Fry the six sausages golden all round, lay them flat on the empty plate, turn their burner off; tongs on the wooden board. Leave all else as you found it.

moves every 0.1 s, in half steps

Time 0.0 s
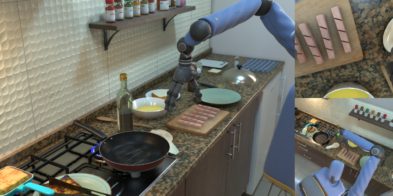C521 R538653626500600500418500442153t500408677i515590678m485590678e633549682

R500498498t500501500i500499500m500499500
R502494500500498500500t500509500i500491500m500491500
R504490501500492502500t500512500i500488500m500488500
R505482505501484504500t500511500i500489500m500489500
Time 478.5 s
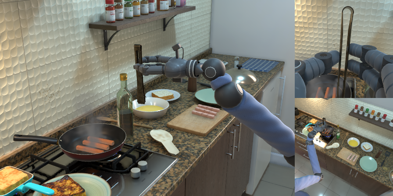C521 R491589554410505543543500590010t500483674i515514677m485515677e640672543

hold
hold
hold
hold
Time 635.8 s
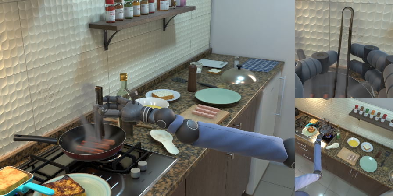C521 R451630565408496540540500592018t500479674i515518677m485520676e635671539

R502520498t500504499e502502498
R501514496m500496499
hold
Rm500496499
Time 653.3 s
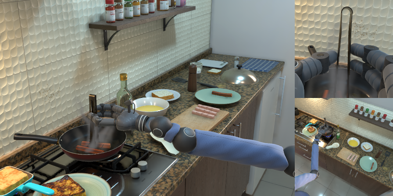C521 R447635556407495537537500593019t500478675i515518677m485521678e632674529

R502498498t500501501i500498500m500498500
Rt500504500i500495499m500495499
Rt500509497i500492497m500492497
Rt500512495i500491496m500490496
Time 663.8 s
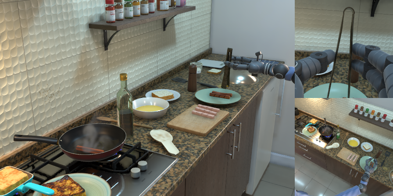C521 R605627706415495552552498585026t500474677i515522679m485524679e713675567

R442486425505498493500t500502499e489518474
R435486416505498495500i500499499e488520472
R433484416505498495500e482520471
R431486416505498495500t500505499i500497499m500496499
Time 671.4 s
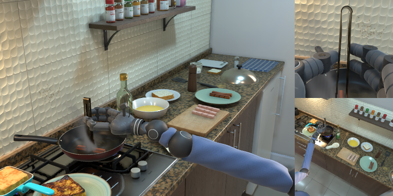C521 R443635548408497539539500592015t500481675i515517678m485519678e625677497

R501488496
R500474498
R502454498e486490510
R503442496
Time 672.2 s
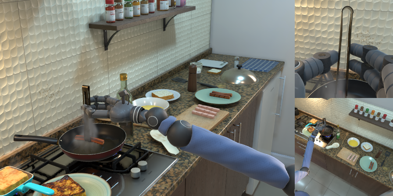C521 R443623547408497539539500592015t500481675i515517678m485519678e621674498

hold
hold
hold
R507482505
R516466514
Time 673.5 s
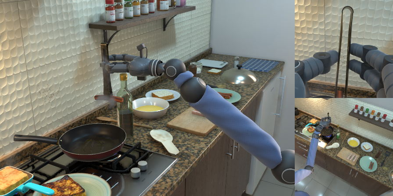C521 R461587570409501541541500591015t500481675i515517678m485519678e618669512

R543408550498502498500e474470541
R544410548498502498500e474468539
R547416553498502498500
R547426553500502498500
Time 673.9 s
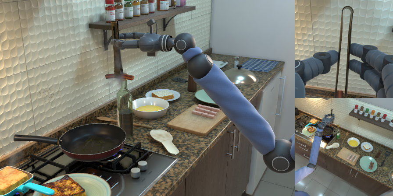C521 R471569582409504542542500591015t500481675i515517678m485519678e613663520

R551440556500502498500
R556458560500502498500
R564478565500502498500
R567498568500502500500e513508510
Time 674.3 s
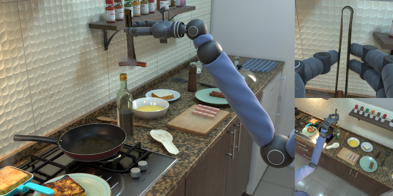C521 R483563596410505543543500590015t500481675i515517678m485519678e611660524

R571512570500502500500e519514507
R574520575500502500500e518514502
R576524575500502500500
R575526573500502500500
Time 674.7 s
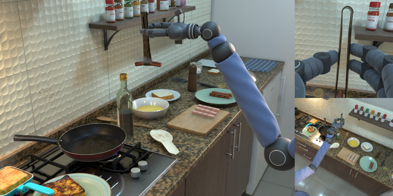C521 R499568613411505544544500590015t500481675i515517678m485519678e615663524

R573526573500502500500
R573526573502502500500e519508521
R575530573504502499500
R577534573505502497500
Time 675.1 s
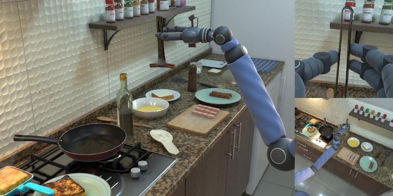C521 R515575630411505546546498589015t500481675i515517678m485519678e619666527

R575536569505502497500
R574538567505502497500
R572538566506502497500
R573540569507502495500
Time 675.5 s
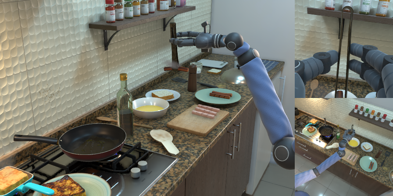C521 R530584646412505547547493588015t500481675i515517678m485519678e627668534

R574542567507502495500
R573540569506502497500
R574540567506502497500
R572542564505502497500
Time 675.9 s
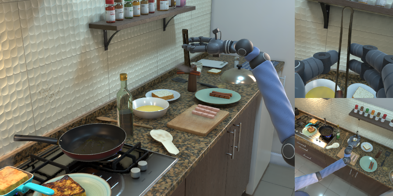C521 R544593659413505549548488587015t500481675i515517678m485518678e638672542

R572546564502502498500
R572546564502502502500
R572550566499502504500
R570550564499504504500
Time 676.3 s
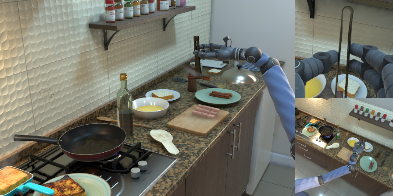C521 R561605676413503550549488586015t500481675i515517678m485518678e650674548

R568552562497502506500
R570554562495502507500i500490496
R570552562495502507500
R568552562497502506500
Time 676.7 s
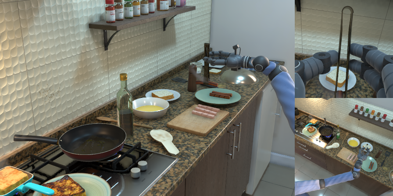C521 R576617691414500551551493586015t500480675i515516677m485518678e659676553

R570554564497502506500e535498527
R570554564495504507500
R566552562495504507500
R563554555497502506500
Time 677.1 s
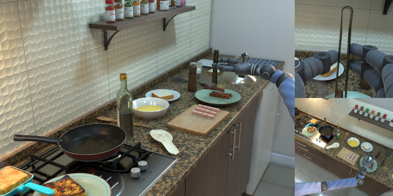C521 R590630705415497552552498585015t500480675i515516677m485518678e667676558

R549556541497502504500
R529558522
R513548510
R507536505
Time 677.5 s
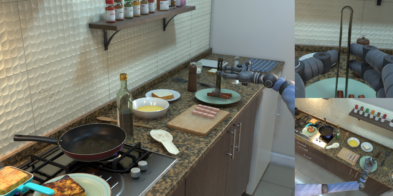C521 R596642711415497552552500585015t500480675i515516677m485518678e672676560

R506522503
R506510503500500500500t500508497i500493497m500494498
R504502501t500503499i500497499m500498499
Rt500499500i500501500m500501500
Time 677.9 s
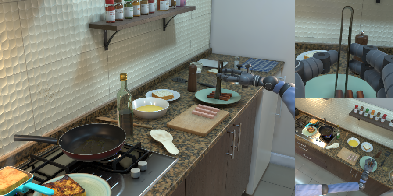C521 R597645712415497552552500585016t500480675i515517678m485519678e674676560

Rt500498500i500502500m500502500
Ri500501500
hold
hold
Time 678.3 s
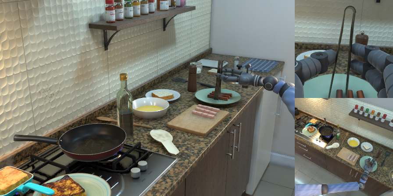C521 R597645712415497552552500585023t500476676i515520678m485522678e674676560

R500488498t500503499i500498499
R501476496t500504499i500497499m500498499
R505458495e492488511
R511444491t500505498i500496499m500497499
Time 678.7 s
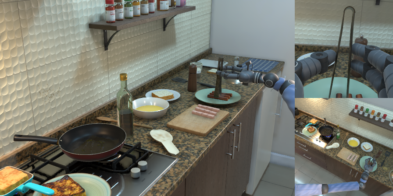C521 R597640712415497553553500585023t500476676i515521678m485522678e673675561

R527436480t500506498m500496499
R543440470i500495498
R542452472m500496499
R531468480t500505498m500496499
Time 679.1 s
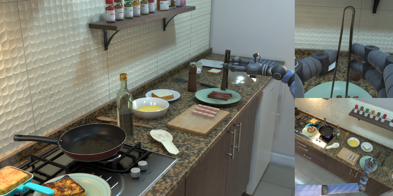C521 R604630707415497553553500585021t500477676i515520678m485521678e675676560

R516482488t500505498
Ri500495499
Rt500505499
hold
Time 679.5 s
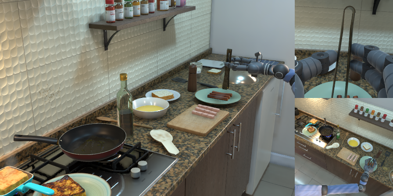C521 R606628706415497552553500585019t500478675i515519678m485521678e676676560

hold
Rm500497499
R503494496
Ri500495498
hold
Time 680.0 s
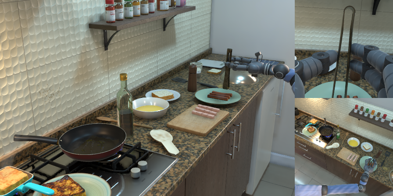C521 R606628706415497552552500585019t500479675i515519678m485520678e676676561

hold
R497494481
R491492462498500498500
R481488433497502495500e481522459
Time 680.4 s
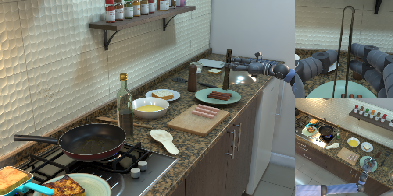C521 R605628701415499553553500585018t500479675i515518677m485520678e676678558

R474486410495504493500e474528442
R468488395495504493500e475532430
R469488391497502494500e480530429
R471490389499502496500e480530425
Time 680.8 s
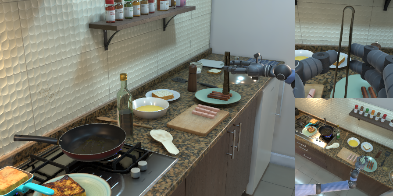C521 R599626681417504555555500583018t500479675i515518677m485520677e670685542

R475492390e479528416
R477494386500502500500i500496499e476526408
R477494386502502502500e476524400
R479496386503502505500t500504498e476522394
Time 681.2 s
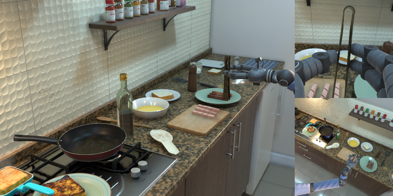C521 R593625654418504557557500582018t500479675i515519678m485520677e665691521

R483496387505502507500m500498499e475518386
R487496387505502507500m500498500e474512379
R488496395505502509500t500503499e474506381
R491496420505500507500e486502409
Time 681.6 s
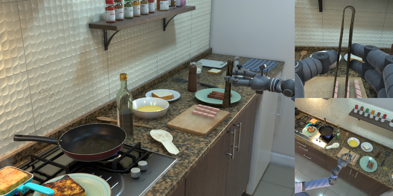C521 R590625631419499559559500581019t500479675i515519678m485520678e660694495

R495498451503500505500e511506447
R499498478m500498499e519506480
R503498492
hold
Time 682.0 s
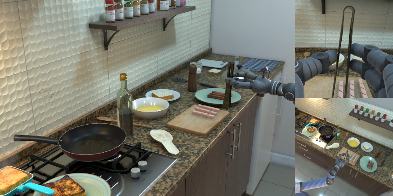C521 R590625627419497559559500581019t500478675i515519678m485520678e662695487

hold
hold
Rm500499499
hold
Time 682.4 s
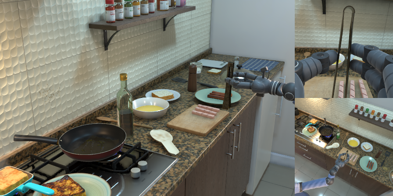C521 R590625627419497559559500581019t500478675i515519678m485520678e662695488

hold
hold
hold
R492500503m500498500
R480504513
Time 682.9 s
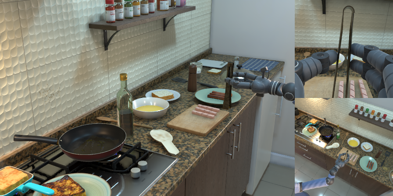C521 R589625627419497559559500581019t500478675i515519678m485521677e661695488

R462510527500502500500i500495498
R448516537
R440520542502504500500
R437522546e442478510
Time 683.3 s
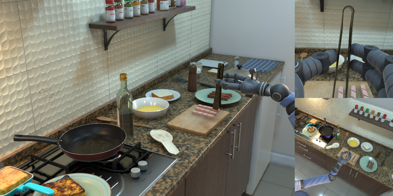C521 R579629636420497560560500580019t500478675i515518677m485521678e653692490

R437520546500504500500m500497500
R442522542
R458526528
R475528517500502500500t500504499m500498499
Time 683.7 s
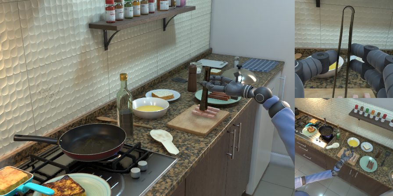C521 R566635645421496561561500579019t500478675i515518677m485520678e645688493

R491530507
R500526500i500496499
R503522496
R503512496
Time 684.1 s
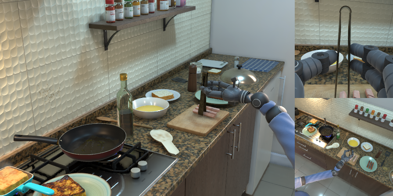C521 R565642646421496561561500579019t500478675i515518677m485521678e645689491

hold
R500498498
Rt500501500i500498500
Rt500505499i500496499m500494498
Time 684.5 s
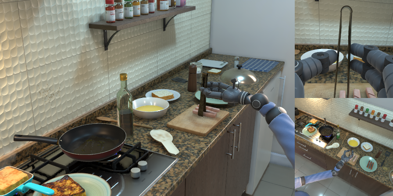C521 R565642646421496561561500579020t500478676i515518678m485521678e645689491

Rt500510497i500492497m500491497
Rt500512496i500491497m500490497
Rt500512496i500490497m500490497
Rm500491497
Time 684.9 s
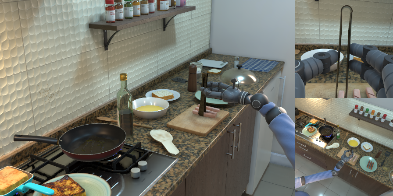C521 R565642646421496561562500579015t500480675i515516677m485519677e645689491

Ri500491497
hold
R503496496
R503486496
R502474498
R500454498
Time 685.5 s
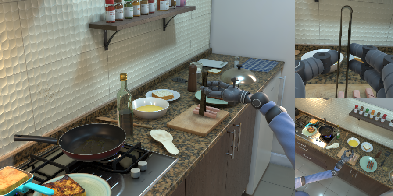C521 R565640646421497561562500579014t500481675i515516677m485518677e645688491

R500442498e479490517
R501450496
R501466496
R503480496
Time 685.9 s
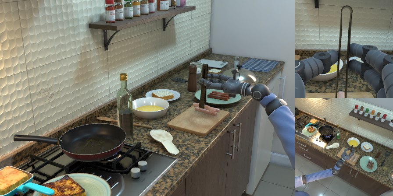C521 R565631646421497562562500579014t500481675i515516677m485518677e642687494

hold
hold
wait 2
R500496498
R498498498
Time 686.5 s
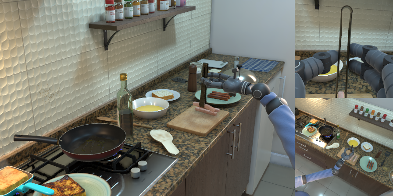C521 R565631646421497562562500579014t500481675i515516677m485518677e642687495

hold
hold
hold
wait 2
R490492486
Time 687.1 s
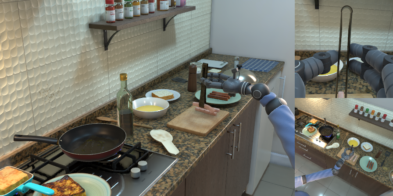C521 R565631646421497562562500579014t500481675i515516677m485518677e642687494

R478488471498500498500
R457482450499498496500e497500475
R440476435497496495500e534516487
R432474424497496495500e542520488
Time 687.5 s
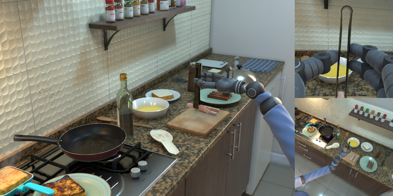C521 R554627635420500560560500580014t500481675i515516677m485518677e643688490

R430474422497496495500e543520496
R427474417499496496500e546520506
R427474417499496496500e539516511
R427476417498496498500e518506502
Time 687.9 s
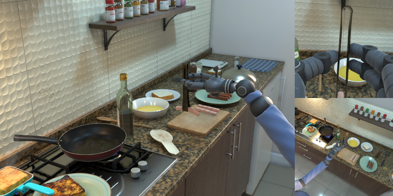C521 R538623618419504558558500582014t500481675i515516677m485518677e652692489

R429474417498496498500e508502503
R429474415500494500500e502500502
R431474416500494500500e501500508
R429474413500496500500e497498510
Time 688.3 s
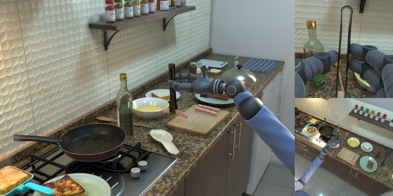C521 R524619602417505555555500583014t500481675i515516677m485518677e653692489

R431474416500496500500e482494498
R429474415500494500500e484494512
R427474415e477490509
R426476425502496500500e457482488
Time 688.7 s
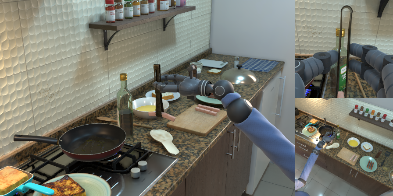C521 R506614582415505553553500585014t500481675i515516677m485518677e649690490

R419476428502494500500e448478485
R412476433t500511496i500490496m500493498e456480526
R411476443500496500500e453476536
R408480453500496500500e441468516
